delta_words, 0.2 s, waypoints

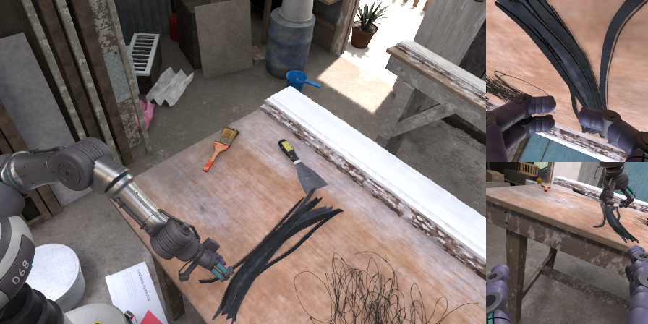R -262 775 193, 53 15 83, 82 -32 -47, 83, tips 0 -50 96, 8 49 97, -8 49 97. L 8 773 369, 65 76 2, -39 31 87, 14, tips 0 13 84, 8 -13 85, -8 -13 85. Camera 1686, 4 75 66, 100 -6 0

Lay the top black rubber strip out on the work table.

R right 0 L right 9 down 8 away 3 ccw 1 tipleft 1 open 1t500501500i500500500m500500500
